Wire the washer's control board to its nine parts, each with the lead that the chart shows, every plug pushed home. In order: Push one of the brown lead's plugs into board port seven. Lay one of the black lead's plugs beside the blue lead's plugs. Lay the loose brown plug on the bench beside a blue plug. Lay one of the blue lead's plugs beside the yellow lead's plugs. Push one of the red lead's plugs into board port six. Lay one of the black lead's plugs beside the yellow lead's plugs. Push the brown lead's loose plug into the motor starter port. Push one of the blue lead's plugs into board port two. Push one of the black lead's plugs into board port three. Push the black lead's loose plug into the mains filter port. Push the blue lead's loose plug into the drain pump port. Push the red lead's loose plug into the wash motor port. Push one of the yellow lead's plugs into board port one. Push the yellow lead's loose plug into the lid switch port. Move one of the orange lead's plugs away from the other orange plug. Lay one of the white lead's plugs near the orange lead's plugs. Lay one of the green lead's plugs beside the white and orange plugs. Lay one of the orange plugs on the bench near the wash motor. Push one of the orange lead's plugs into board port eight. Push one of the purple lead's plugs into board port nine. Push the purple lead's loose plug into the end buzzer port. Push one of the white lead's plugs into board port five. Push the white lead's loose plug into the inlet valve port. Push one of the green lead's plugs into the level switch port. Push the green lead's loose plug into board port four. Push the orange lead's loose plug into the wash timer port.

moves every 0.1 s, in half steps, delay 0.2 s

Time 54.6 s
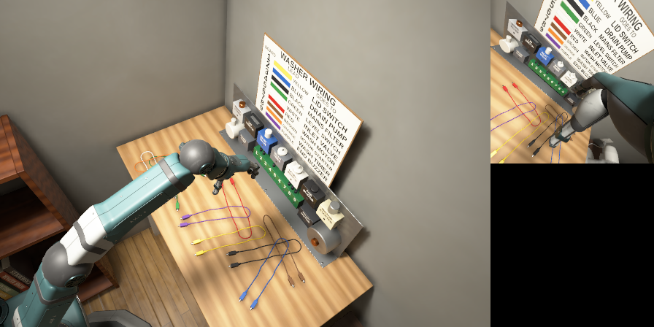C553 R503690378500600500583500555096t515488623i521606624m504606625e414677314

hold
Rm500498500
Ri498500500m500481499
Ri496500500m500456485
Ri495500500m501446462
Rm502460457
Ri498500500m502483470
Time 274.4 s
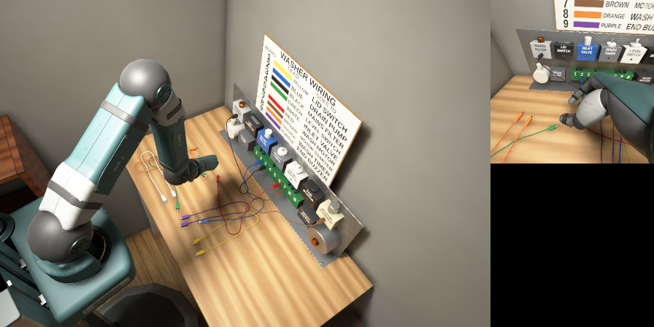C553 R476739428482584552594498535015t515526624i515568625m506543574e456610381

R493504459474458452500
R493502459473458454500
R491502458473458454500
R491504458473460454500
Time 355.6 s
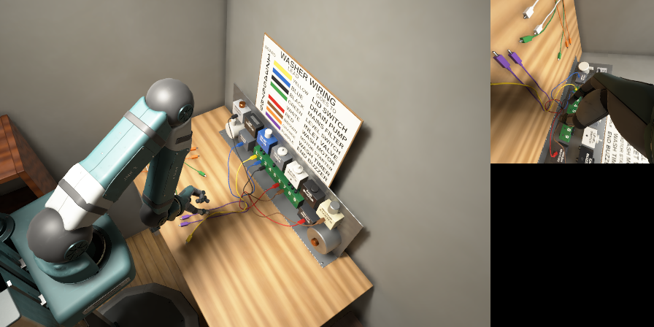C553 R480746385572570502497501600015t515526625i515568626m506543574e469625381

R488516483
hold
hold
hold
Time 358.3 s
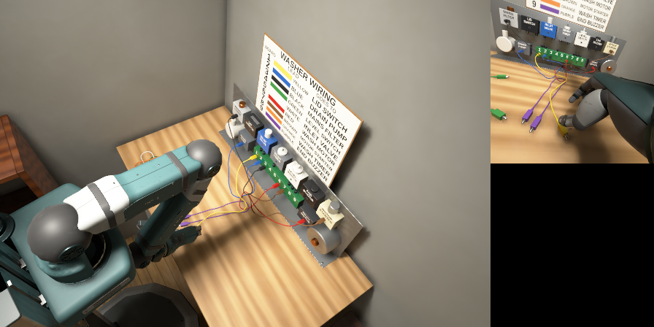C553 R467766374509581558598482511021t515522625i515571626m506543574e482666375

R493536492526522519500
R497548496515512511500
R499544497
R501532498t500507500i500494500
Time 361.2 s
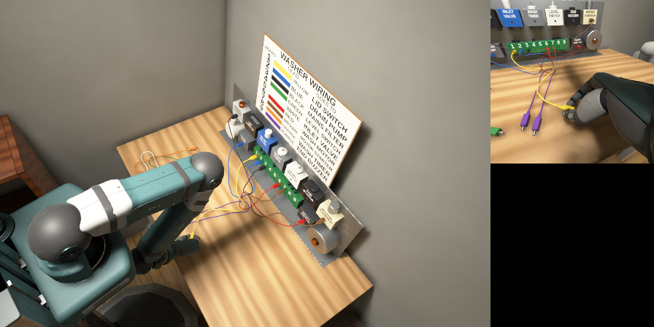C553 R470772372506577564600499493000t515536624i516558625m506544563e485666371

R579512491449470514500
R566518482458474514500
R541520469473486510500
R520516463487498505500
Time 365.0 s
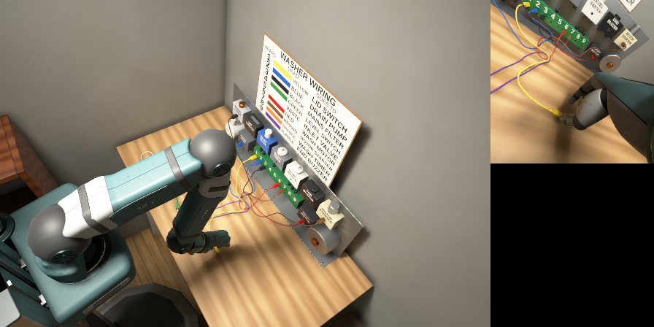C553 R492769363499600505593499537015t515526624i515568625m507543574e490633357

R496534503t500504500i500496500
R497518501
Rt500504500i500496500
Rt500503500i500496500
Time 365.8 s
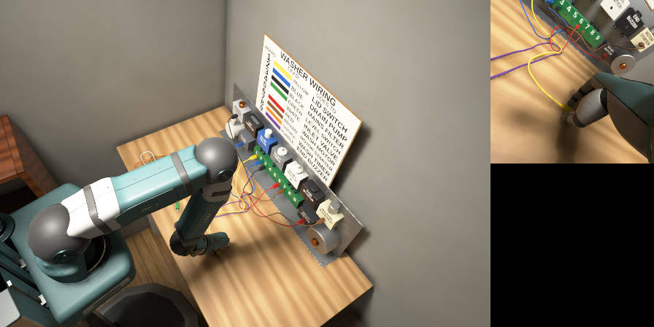C553 R491777364498600503592500540005t515532624i515560625m507543574e491640359

Rt500503500i501495500
Rt500501500i500497499
Rt501507498i502492497m500500498
Rt501513496i502487495m500500497
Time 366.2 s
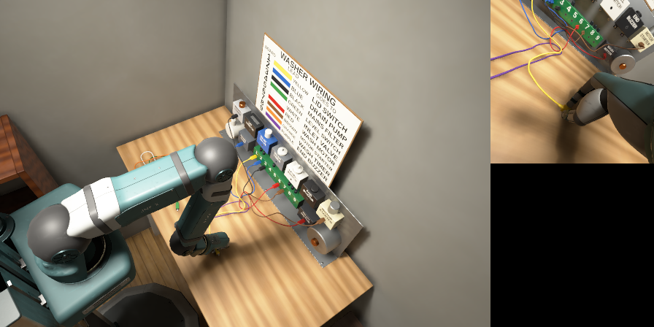C553 R491777364498600503592500540002t515534624i516558626m507543574e491640359

Rt501515495i502487495m500500497
Rt501516495i502486495m500500497
Rt502515495m500500497
Rm500500497
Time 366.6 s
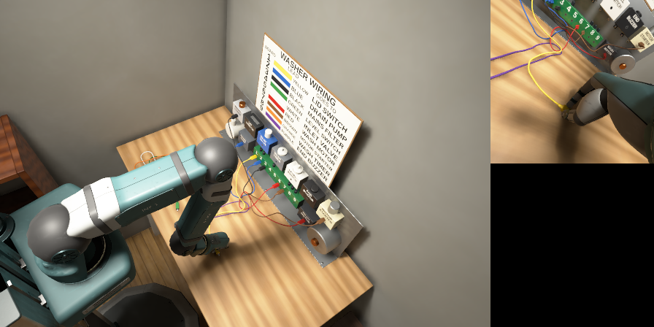C553 R491777364498600503592500540000t515535624i516556625m507543571e491640359

Rm500500497
hold
Rm500500497
Rt501513496i502487495m500500497
R502500501496494498500t502510496i502490496m500500497
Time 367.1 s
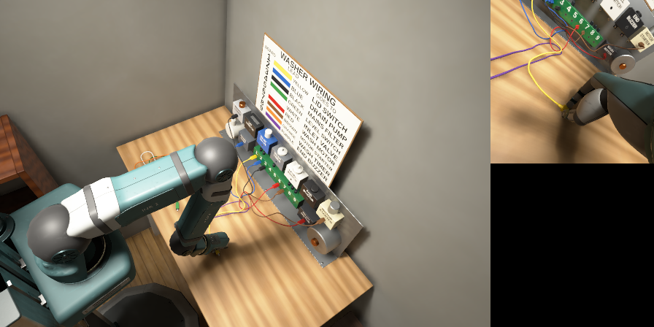C553 R491777364498600503592500540000t515535624i516556625m507544567e491640359

R501502503491486496500t501509497i501492497m500501498
R501502503486478491500t501508498i501493498m500501498
R500502504483472490500t501507498i501494498
R500502504483468490500t501506498i501494498
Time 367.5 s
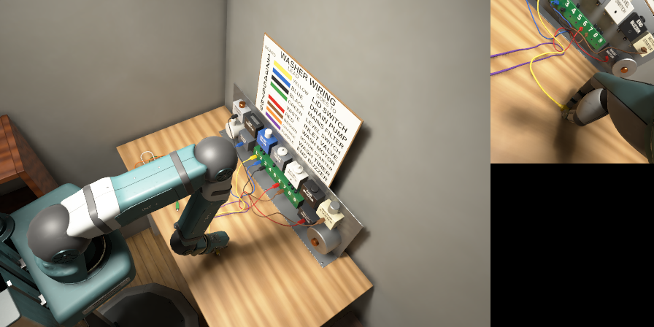C553 R492777364501600498588500548001t515534624i516557625m507545563e491640359

R500502504482468487500i501494498m500500501
R497502505483468485500t500505499
R497502505483468485500i501495499
R498502504483470483500m500500501
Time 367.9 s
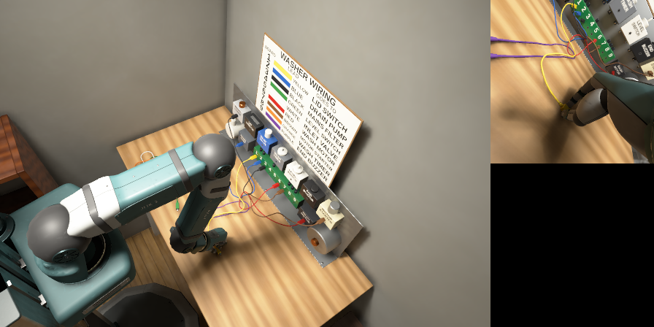C553 R492777364511599488576500565002t516534624i516557625m507545563e490640361

R498502504486470482500
R496502503487470481500m500500501
R496504503485470480500m500500501
R496504503486472478500
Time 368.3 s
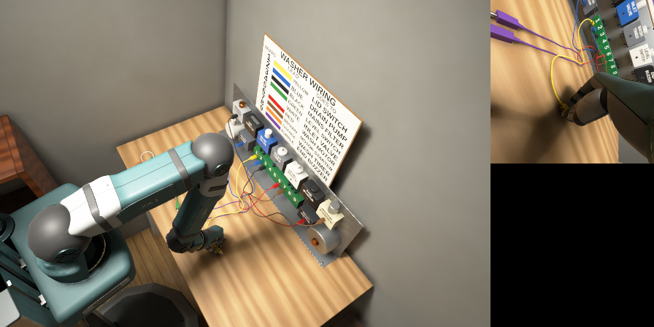C553 R492777365526595481560500580002t516534624i516557626m507545564e489642363

R496504503487472476500
R495504502488474474500
R495504502490474473500
R495504502491476472500
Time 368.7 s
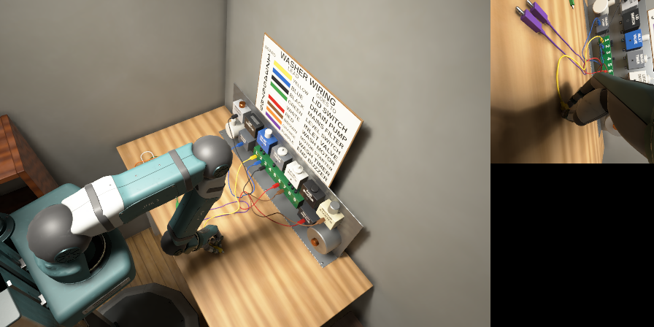C553 R492777365545587479542500591002t515534624i516557626m507545565e488647366

R496506500491478472500
R497508501492482474500
R497508501496488480500
R498506499498494490500
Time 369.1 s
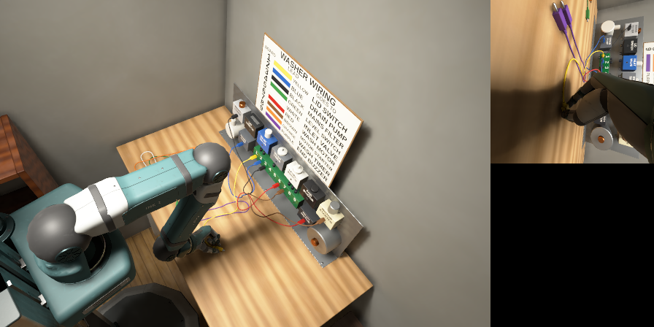C553 R492778365566573483525500597002t515534624i516557626m507545565e487658369

R500506500
hold
hold
hold
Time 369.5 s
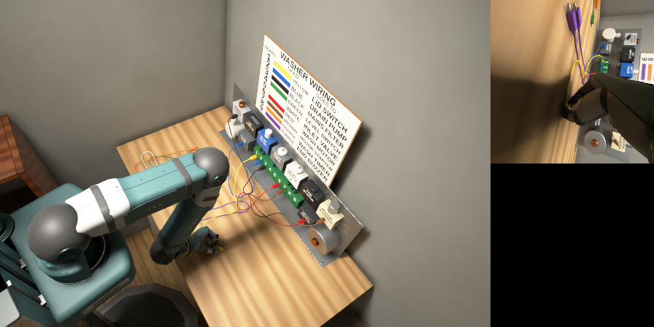C553 R492778366570569484522500598001t515535624i516556626m507545565e487661369

Rt502510497i502490496m500499502
Rt503518493i504482492m500499501
R501502498t503523490i504477488m500500499
R498486499499500502500i503477489
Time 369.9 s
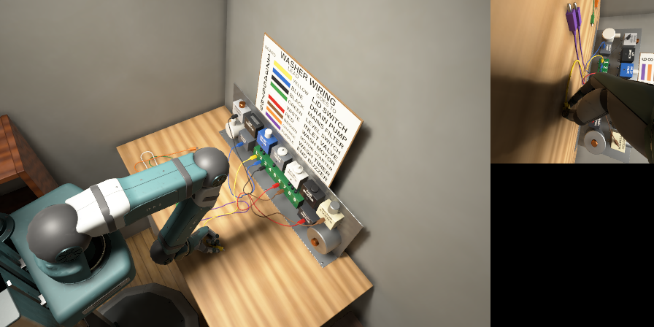C553 R492778366571569484522499598000t516537623i518555625m507544566e487661369

R497468505496498503500m500501498
R507436519495494502500t505519493i502479490m500501498
R511416529491490500500t506519493
R513406537491486500500t506520492
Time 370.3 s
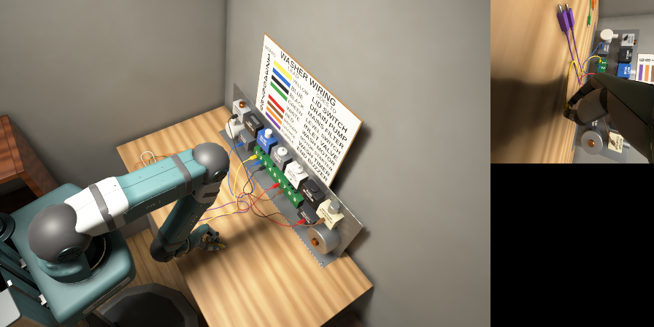C553 R492771367570569485520502598000t512537623i516556625m507545564e486652370

R512402541489486499500i504478490
R512402545488484501500t505522491
R508406553487482500500t505523491i504477490
R506414562487478500500t505524490i503476488
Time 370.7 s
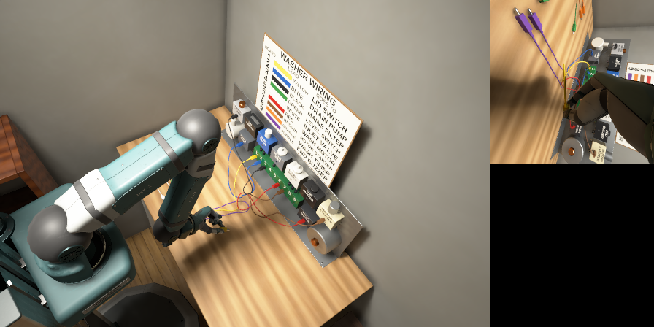C553 R495751376572568487509509599000t513536624i517556625m507545563e478625371

R500422575485474499500i504475488
R497438587483470499500
R493452596483468499500
R486466604483466499500
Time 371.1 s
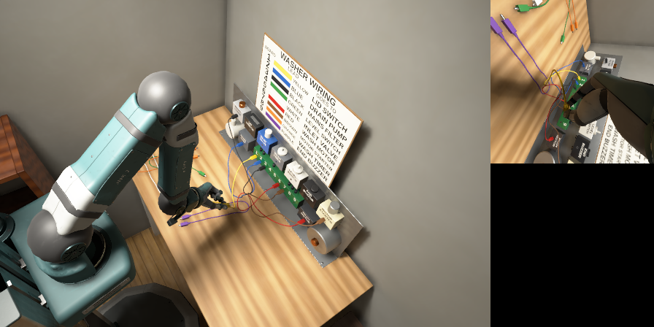C553 R496736389574567492494519598000t512536623i517556625m507545563e467606369

R483478607483466499500
R480486608484466497500
R479490610484468497500
R481492611486470498500
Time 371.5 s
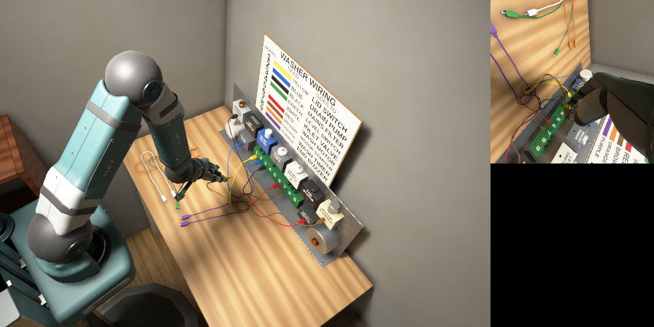C553 R493729413576565503468533589000t512536623i516556625m507545563e453597371

R483494611486472498500
R486500610487474499500
R491504608490478498500
R504512599492484498500
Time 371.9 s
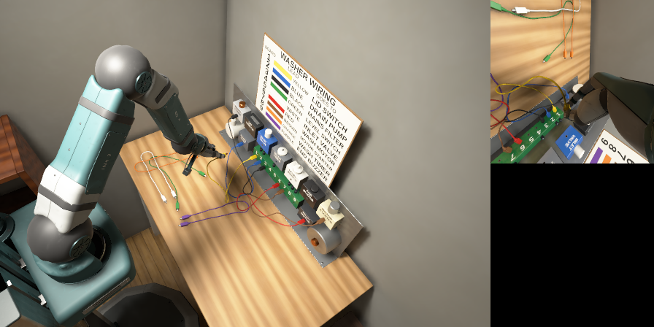C553 R491728436576564512452543577000t511536623i516556625m507545563e448600377

R522516590495490497500
R538518573
R551518557500502500500
R553516543500504500500
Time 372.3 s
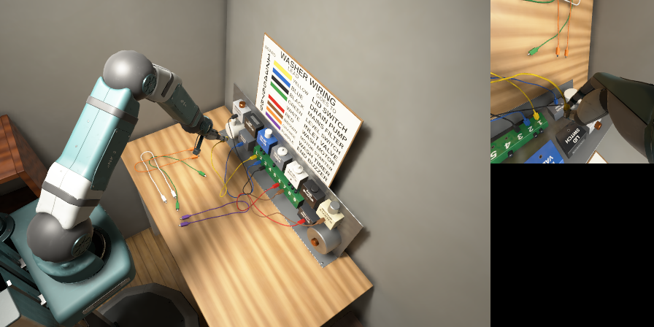C553 R495731455576564515447547570000t511536623i516556625m507545563e449609385

R550514535500504500500
R538508527500504500500
R530504521
R525502516503502499500
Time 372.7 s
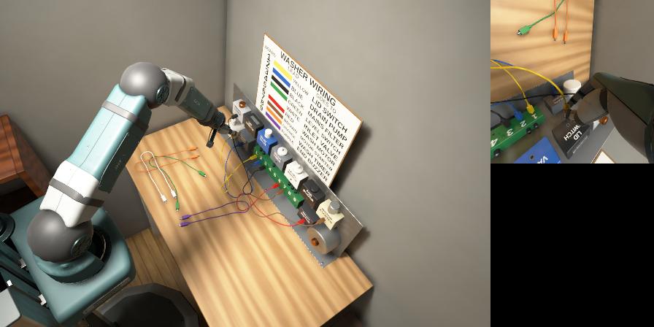C553 R506734463576564512449547572000t511536623i516556625m507545563e453618388

R524500516503502499500
R515500509
hold
R500500500500500500500
